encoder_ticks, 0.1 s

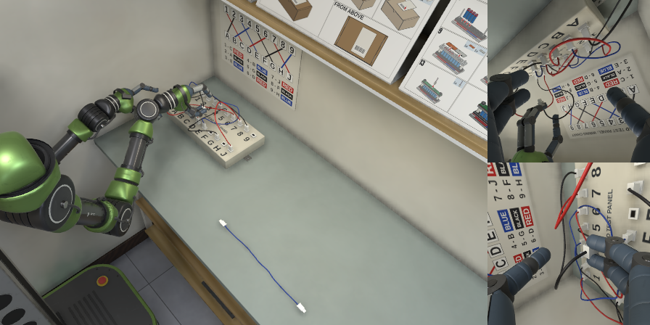R joints -35 23 93 117 42 53, 715 66 188, 79 -2 -61, -61 1 -79, 40, tips 0 -29 146, 12 28 146, -12 27 146. L joints 3 -11 122 154 24 76, 606 222 141, 86 -31 -40, 49 74 46, 86, tips 0 52 145, 12 -51 146, -12 -51 147. Torso joints 544. Base. Camera 56 -903 1218, 43 49 -76, 75 -66 0
1647,2309,3102,3383,2528,2651,40,0,-29,146,12,28,146,-12,27,146,2088,1922,3439,3802,2322,2915,86,0,52,145,12,-51,146,-12,-51,147,544,0,0,2048

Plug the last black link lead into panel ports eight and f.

1648,2309,3102,3384,2527,2650,39,0,-29,146,12,28,147,-12,28,147,2086,1922,3437,3797,2320,2920,86,0,52,145,12,-52,146,-12,-52,146,544,0,0,2048
